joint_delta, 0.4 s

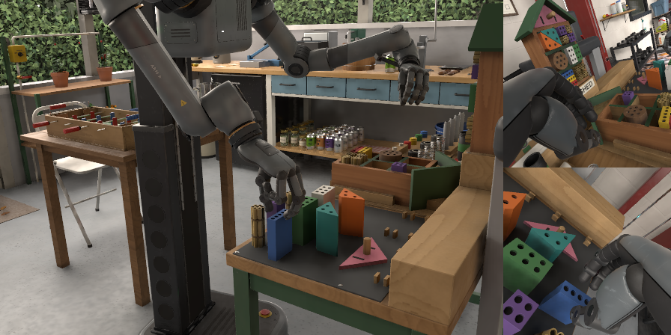R joints 24 102 -84 115 -17 -25 125, 411 -434 101, 1 0 -100, 97 -23 1, 32, tips 17 23 124, 26 71 125, 6 71 125, -13 40 66. L joints 18 33 0 89 93 -78 -44, 569 204 211, -7 -53 -85, -52 74 -42, 10, tips 17 -34 123, 25 -60 124, 6 -60 125, -14 -60 121. Torso joints 784. Base. Camera 702 -1224 441, -38 88 -29, 92 39 -3

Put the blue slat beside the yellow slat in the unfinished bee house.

R530471455470467496536494t500503500i500497500m500498500r500500500 L500499500499500500499499t500500500i500500501m500499500r500500500 T501 B500500500
